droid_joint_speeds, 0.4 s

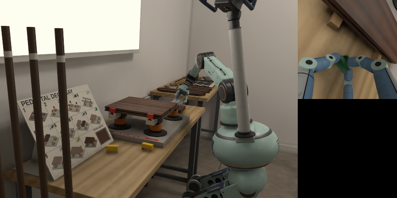R joints 61 59 57 42 89 -79, 366 -435 42, 30 59 -75, 94 -4 34, 21, tips 0 -24 146, 8 5 141, -18 13 146. Torso joints 140. Base. Camera -104 1478 499, 33 -92 -22, -94 -35 5

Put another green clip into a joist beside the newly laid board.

[-0.25, -0.53, 0.62, -0.61, -0.91, 0.29, 0.96, 0.000, 0.000, 0.000, 0.000, 0.000, 0.000, -0.003, -0.003, 0.000, 0.000, 0.000, 0.000, 0.000]
